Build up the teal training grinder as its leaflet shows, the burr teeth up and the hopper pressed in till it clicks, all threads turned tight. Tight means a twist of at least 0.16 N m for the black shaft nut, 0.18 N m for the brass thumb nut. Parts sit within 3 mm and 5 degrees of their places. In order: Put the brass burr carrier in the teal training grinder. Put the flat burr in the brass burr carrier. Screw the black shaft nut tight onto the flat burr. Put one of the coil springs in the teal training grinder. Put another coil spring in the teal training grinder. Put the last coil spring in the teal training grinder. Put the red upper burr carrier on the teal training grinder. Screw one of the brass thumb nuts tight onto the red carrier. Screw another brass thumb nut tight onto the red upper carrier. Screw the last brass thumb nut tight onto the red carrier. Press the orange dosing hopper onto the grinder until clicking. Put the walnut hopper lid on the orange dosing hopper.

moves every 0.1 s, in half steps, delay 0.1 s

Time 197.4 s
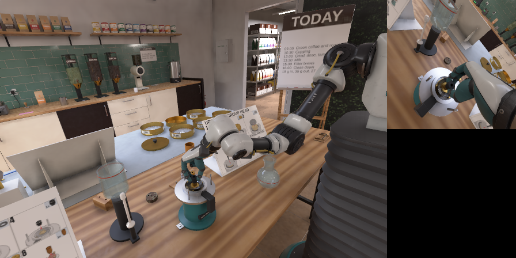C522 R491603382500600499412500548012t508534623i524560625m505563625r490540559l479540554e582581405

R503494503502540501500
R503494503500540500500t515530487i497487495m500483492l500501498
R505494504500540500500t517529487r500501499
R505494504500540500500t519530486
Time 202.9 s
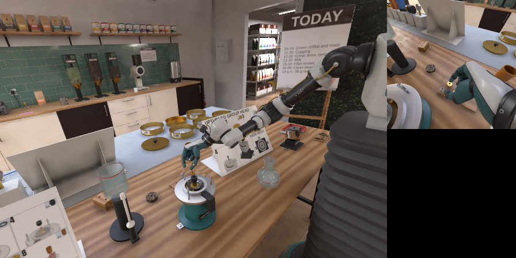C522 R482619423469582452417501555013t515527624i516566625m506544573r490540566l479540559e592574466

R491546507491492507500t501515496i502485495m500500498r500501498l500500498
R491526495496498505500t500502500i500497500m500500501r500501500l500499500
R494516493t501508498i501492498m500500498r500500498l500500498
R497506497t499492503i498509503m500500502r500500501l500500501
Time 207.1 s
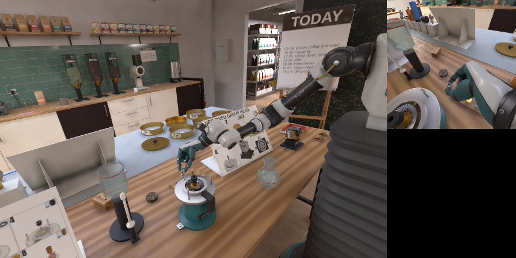C522 R478606410469579447414500551003t515534624i516560625m506544570r490540562l478540556e587575460

R514402461500502500500
R514418450
R511444440
R509480446
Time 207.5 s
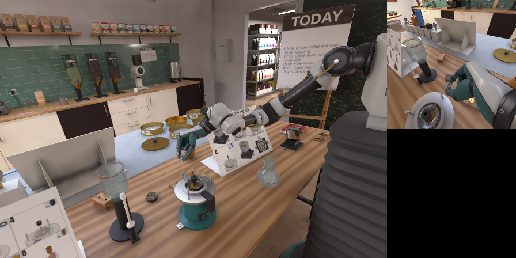C522 R481591402468579447415500552003t515534624i516560625m506544570r490540562l478540556e584574458

R505508468
R502522488
R503518499
R502508501
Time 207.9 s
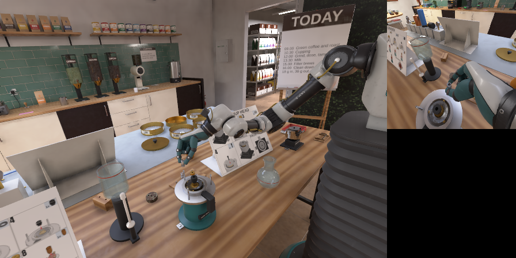C522 R481592396468579447415500552003t515534624i516559625m506544570r490540562l478540556e584579449

hold
hold
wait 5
R503500499
R503504499
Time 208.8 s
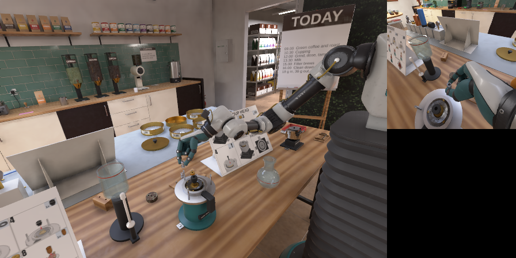C522 R481593396468579447415500552003t515534624i516559625m506544570r490540562l478540556e585579449

R503508499
R503508499
R503508499
R503508499
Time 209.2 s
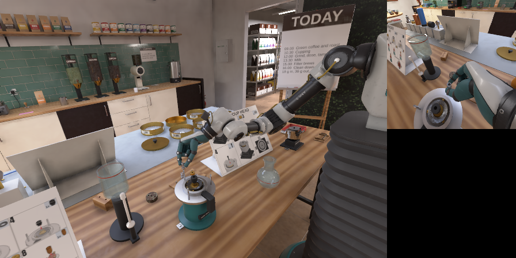C522 R481595396468579447415500552003t515534624i516559625m506544570r490540562l478540556e586580449

R503508499
R501508498
R501508498
R503506499
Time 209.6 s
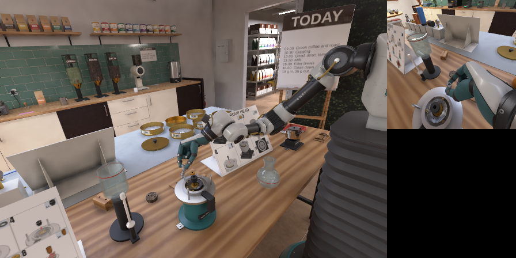C522 R481598396468579447415500552003t515534624i516559625m506544570r490540562l478540556e587581448

R503508499
R503508499
R503508499
R503508499
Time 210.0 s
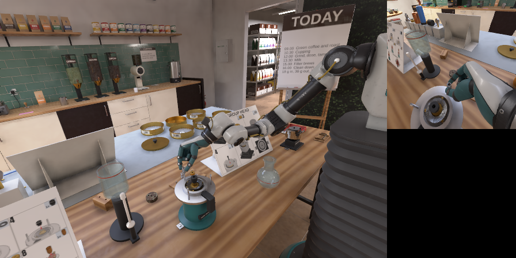C522 R481600396468579447415500552003t515534624i516560625m506544570r490540562l478540556e587581447

R503508499
R503508499
R503508499
R501508498
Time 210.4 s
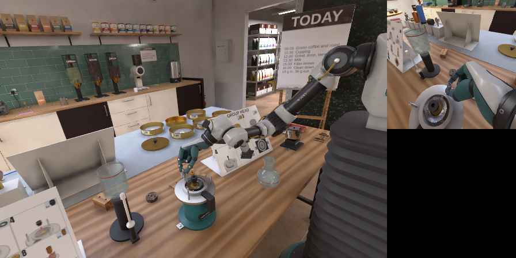C522 R481602396468579447415500552003t515534624i516559625m506544570r490540562l478540556e588582447

R501508498
R503508499
R503508499
R503508499
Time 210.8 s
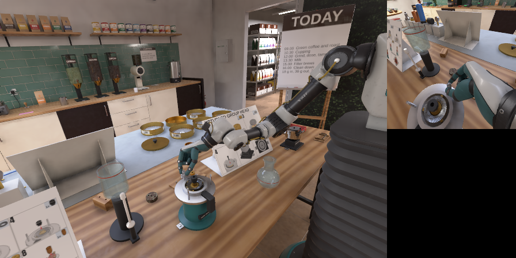C522 R481605396468579447415500552003t515534624i516560625m506544570r490540562l478540556e589583446

R503508499
R502508501
R502506501
hold
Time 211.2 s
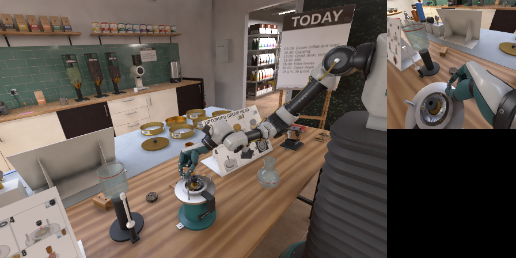C522 R481607396468579447415500552003t515534624i516560625m506544570r490540562l478540556e589584446

hold
hold
Rt501502500i500498500
Rt500501500i500499500
Rt500498500i500502500
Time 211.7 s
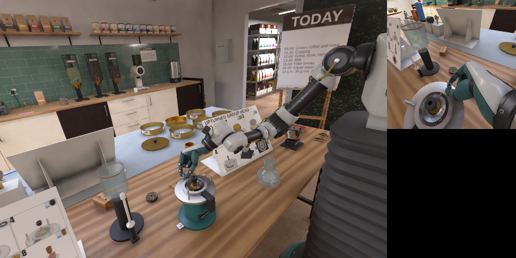C522 R481608396468579447415500552003t515534624i516560626m506544570r490540562l478540556e589584446

Rt500495500i500504500
Rt500493500i500506500m500500501r500500501l500500501
Rt500492500i499505499m500500502r500500502l500500502
Rt500492500
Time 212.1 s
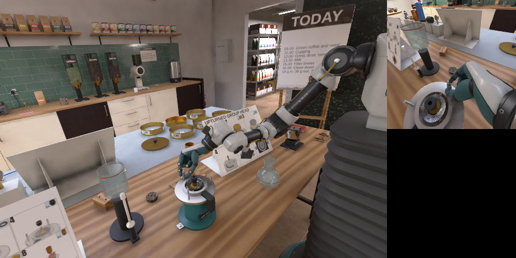C522 R481608396468579447415500552008t515532624i516565626m506544570r490540563l478540557e589584446

Rt499492501i499501500m500500502r500500502
Rt499492501m500500502r500500502l501500501
hold
R508488503t499492502m500500502l501500501
R513470516t499491502
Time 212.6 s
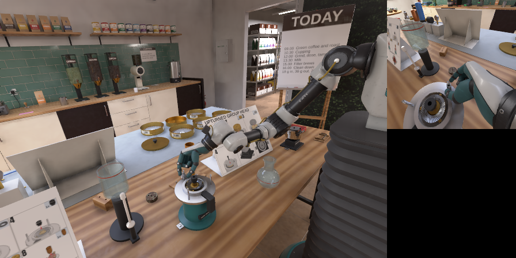C522 R481607397468579447415500552011t515529623i515567626m506544573r490540566l479539559e589583446

R524468534503506499500t500496501
R533480555503514497500t500503500
R539504568507522494500t501505500
R540522576507528494500
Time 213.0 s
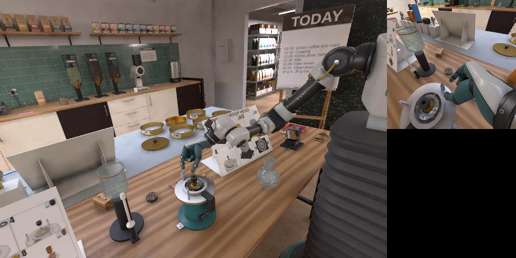C522 R485603403467580450417500556018t515523625i515567626m507544574r490540566l479539559e590580456

R538536576507532494500
R536544577507534494500
R534548576507534492500
R533546574507530494500
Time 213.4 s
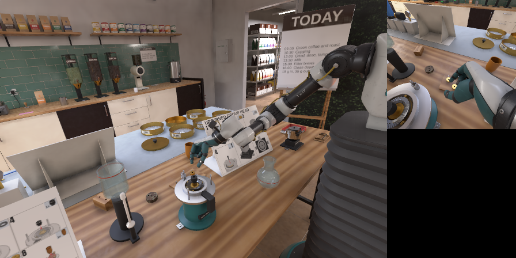C522 R494612422460584463433501575014t515527625i515567626m507544574r490540566l479539559e597576468

R533542567506528496500
R531540560504526495500
R520536544503520497500
R506530519
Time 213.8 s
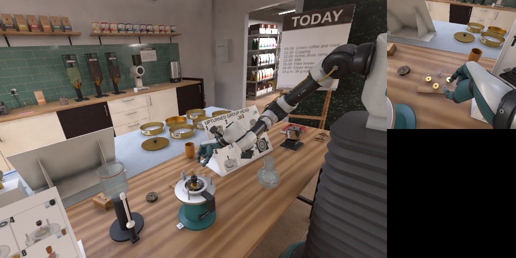C522 R500621436457586474449501586014t515527625i515567626m507544574r490540566l479539559e601575472

R496522501501504498500
R495514496
R497508497
hold
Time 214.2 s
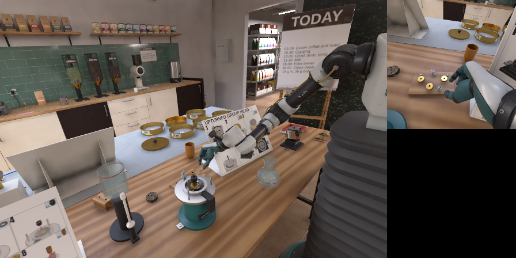C522 R499626437457587476452500588014t515527625i515567626m507544574r490540566l479539559e602578468

Rl500499501
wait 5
Rl500501500
hold
R499498497
hold
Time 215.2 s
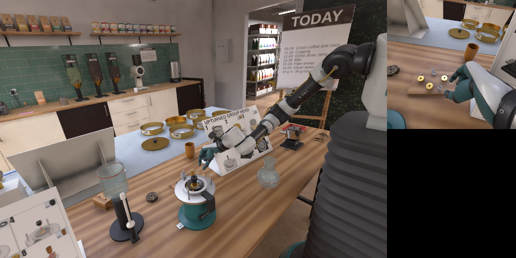C522 R499626437457587476452500588014t515527625i515567626m507544574r490540566l479539560e602578468

hold
hold
R490512492
R480528486502500501500
R474538484
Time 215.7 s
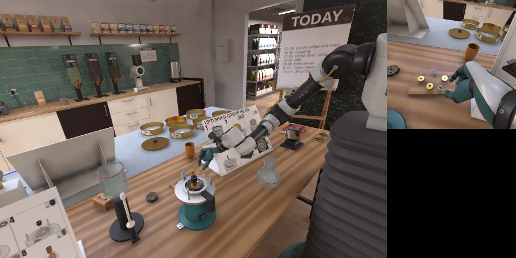C522 R497628437457587476452501588014t515527625i515567626m507544574r490540566l479539560e601581463

R474538484
R481530487499500502500
R489522490
R496512494
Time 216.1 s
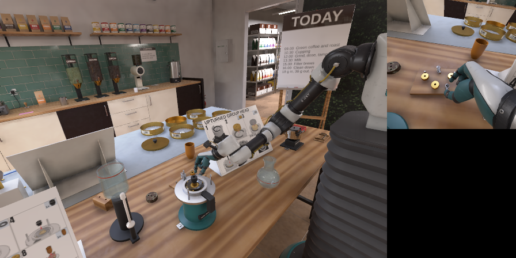C522 R493635434456587476452500588014t515527625i515567626m507544574r490540566l479539560e600585456

hold
R500498500
hold
hold
hold
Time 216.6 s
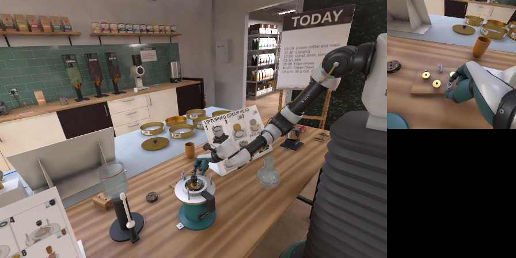C522 R492637434456587476452500588014t515527625i515567626m507544574r490540566l479539560e600586454

Rt500507500i501494500
hold
Rt500507499i501493499
Rt499507499i500494499
Rt500506499i500494500
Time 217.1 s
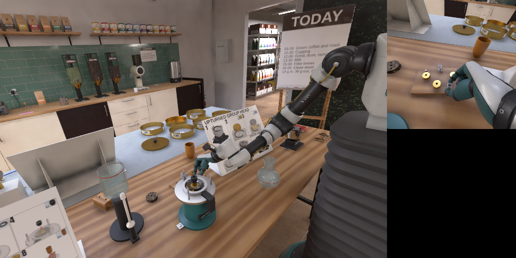C522 R492637434456586476452500588004t515533625i516561625m507544575r490540566l479539560e600586454

Rt500504499i500496499m500500499r500500499l500500499
R501482498m500500497r500500498l500500498
R501456496r500500497l500500497
R500430483m500500497
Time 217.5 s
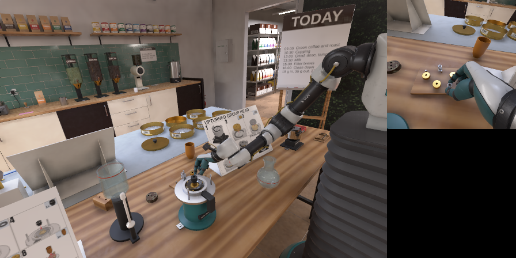C522 R492635434456586476452500588003t515534625i516560626m507544573r490540565l478539559e599585455

R497418456500502500500
R493412431500504500500t501504499m500500498r500501498l501500498
R493412421501504498500
R492412416501504498500
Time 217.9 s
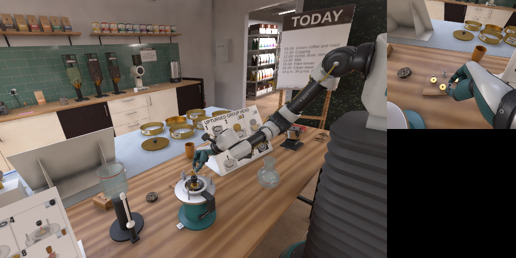C522 R491619424455586477453500588003t515534625i516560625m507544570r490541562l479539556e595585449

R494414419500504500500
R494412419500508500500
R497414420500510500500
R499420415500512500500
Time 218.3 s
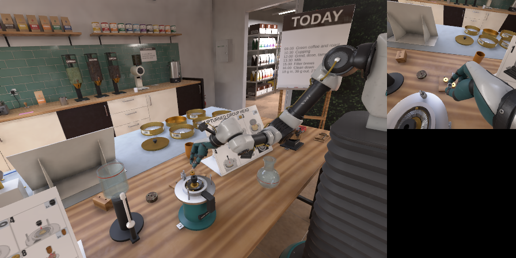C522 R490604410455587478456500590003t515534625i516560625m507544570r490541561l479539555e590587435

R500434406500514500500
R495450396500516500500
R492470388500518500500
R490486392500516500500
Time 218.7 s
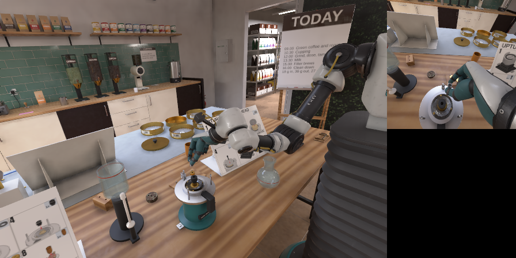C522 R489590391453587483466500594003t515534625i516560625m507544570r490541561l479539555e585584408

R492494399499514502500
R495504426499510502500
R500516460
R501522485500502500500
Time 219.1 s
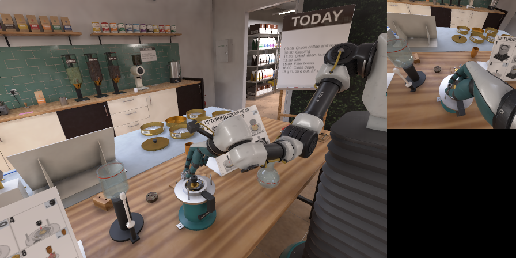C522 R487589371452587488475500597003t515534625i516560625m507544570r490541561l479539555e583575388

R503516497
R503506499
R503502499
hold
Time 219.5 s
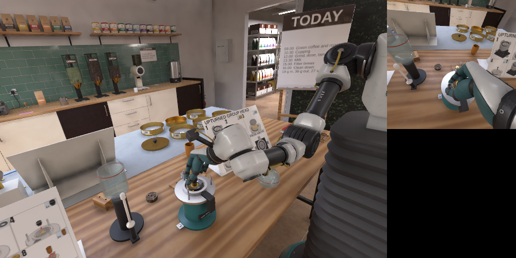C522 R486593369452587488476500597003t515534625i516560625m507544570r490541561l479539555e583574387

hold
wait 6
R504496501
R506494502
hold
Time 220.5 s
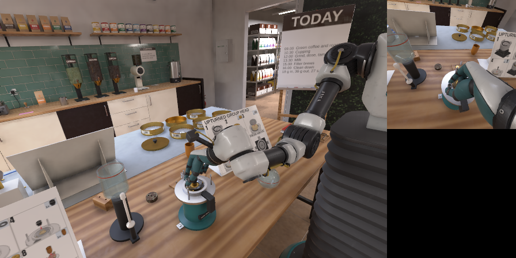C522 R486593369452587488476500597003t515534625i516560625m507544570r490541561l479539555e583575387

R504496499
hold
hold
R501498498
R499502497
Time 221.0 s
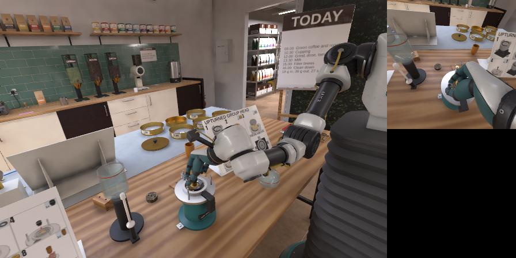C522 R487593369452587488476500597003t515534625i516560625m507544570r490541561l479539555e584575387

R499504497
R500506500
R502506501
R504508501
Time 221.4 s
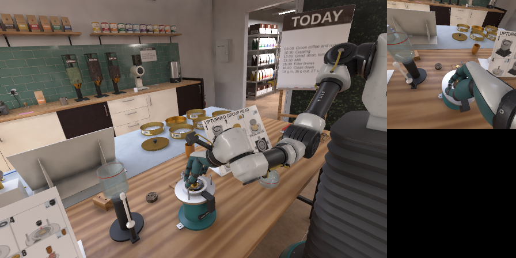C522 R486595369452587488476500597003t515534625i516560625m507544570r490541561l479539555e583574387

R504508499
R503508499
R503508499
R502508501
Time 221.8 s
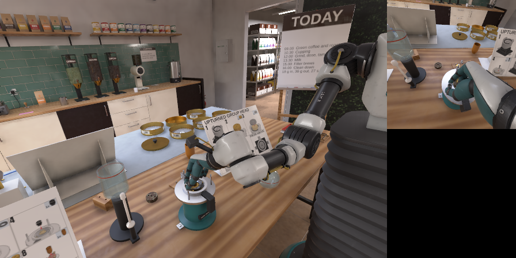C522 R486597369452587488476500597003t515534625i516560625m507544570r490541561l479539555e584575387

R504508501
R504508501
R503506499
R503506499
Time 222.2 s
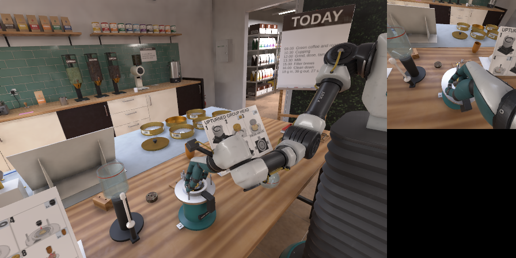C522 R486600369452587488476500597003t515534625i516560625m507544570r490541561l479539555e584576387

R503506499
R504508499
R503508499
R503508499
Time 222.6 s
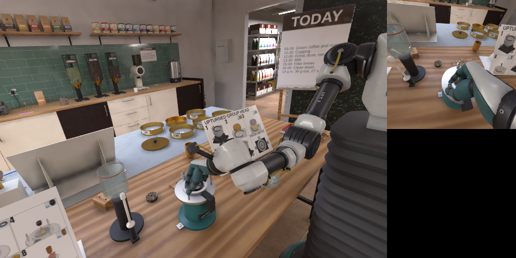C522 R486603369452587488476500597003t515534625i516560625m507544570r490541561l479539555e585576387

R502506501
R504506501
R504508501
R504508499
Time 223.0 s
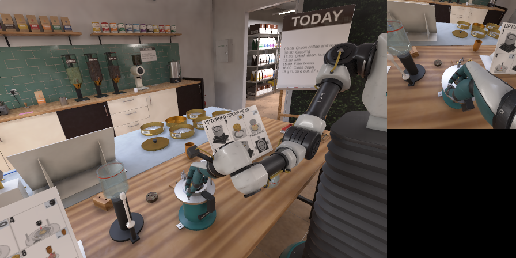C522 R486604369452587488476500597003t515534625i516560625m507544570r490541561l479539555e585576388

R503508499
R503508499
R502506501
hold
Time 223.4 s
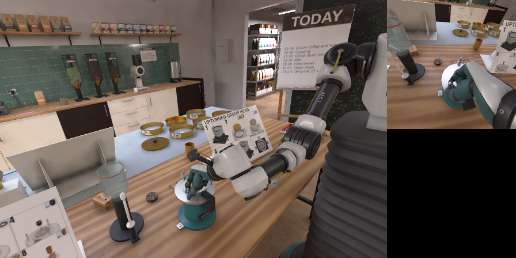C522 R486607369452587488476500597003t515534625i516560625m507544570r490541561l479539555e585577388

hold
hold
Rt500502499i501498499
Rt500501500i500499500
Rt500498500i500502500
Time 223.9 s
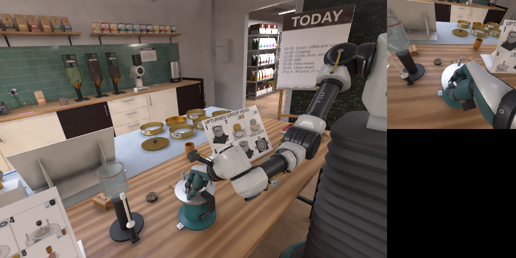C522 R486607369452587488476500597003t515534625i516560625m507544570r490541561l479539555e585577388

Rt500496500i499504500
Rt500493500i499507500m500500501r500500501l500500501
Ri499505500m500500502r500500502l500500502
Rt500497500r500499503
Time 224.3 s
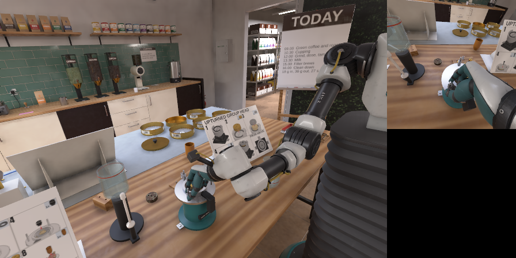C522 R486607369452587488476500597011t515529625i515565625m507544570r491541562l479539556e585577388

Rm500500502r500499503l500500502
Rm499500502r499500502l500500502
Ri500502500r499500502
R508488501m500500502
R520466503r500500501
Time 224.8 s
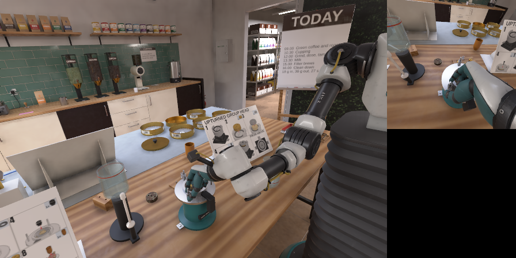C522 R486607369452587488476500597013t515527625i515566625m506544573r490540566l479539559e585577388

R527444514501496503500
R523426536501488504500i500499500
R513428562502482505500i500499500
R498448587501482504500
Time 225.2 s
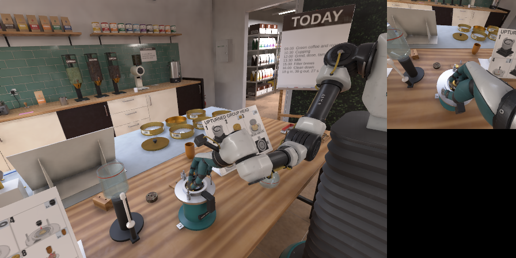C522 R490596374451586486471499596013t515527625i515567625m507544574r490540566l479539559e588580391

R486478601501486503500
R478498607500492500500
R478510607501496498500
R481520604500496500500
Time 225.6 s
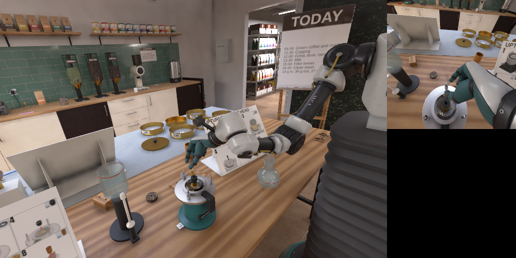C522 R486593397452586482462499593013t515527625i515566625m507544574r490540566l479539559e585585416

R486530603499496502500
R491540601499496504500
R495548596498494506500
R498558593495494507500
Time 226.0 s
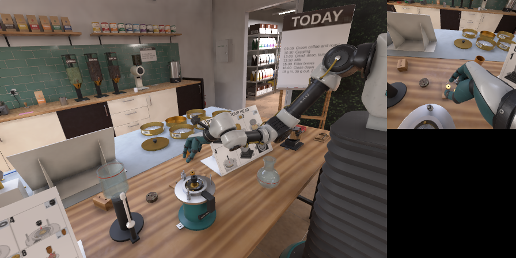C522 R483602418451584479459499591013t515527625i515566625m507544574r490540566l479539559e586583441

R501564590495492507500
R503568586495492507500
R503566580495492509500
R502562571495494509500
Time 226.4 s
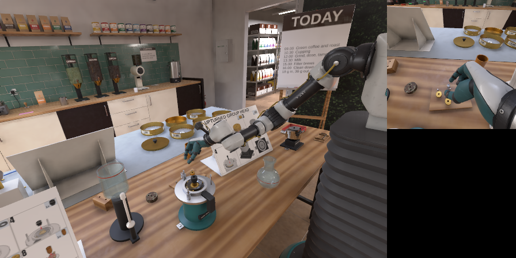C522 R482614434448582474455500589013t515527625i515566625m507544574r490540566l479539559e591579458

R501556556497496508500
R495542530499498504500
R491528507499498502500
R491516497
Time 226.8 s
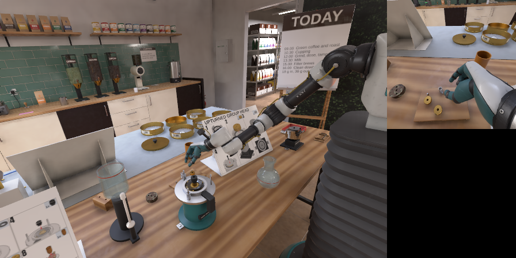C522 R481625443446579470452500588013t515527625i515566625m507544574r490540566l479539559e595577465

R495508496
hold
hold
hold
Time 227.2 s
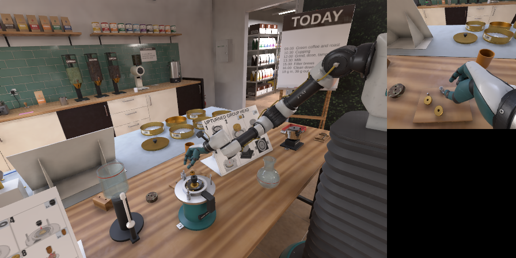C522 R480627443446579470452500588013t515527625i515566625m507544574r490540566l479539559e594578462

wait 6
R501498498
hold
hold
R501496498
hold
hold
R492512493
R481526487
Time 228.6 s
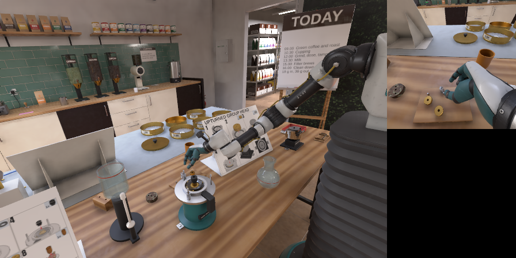C522 R480627443446579470452500588013t515527625i515566625m507544574r490540566l479539559e594579460

R476534483
R476532485
R481526487
R488518491
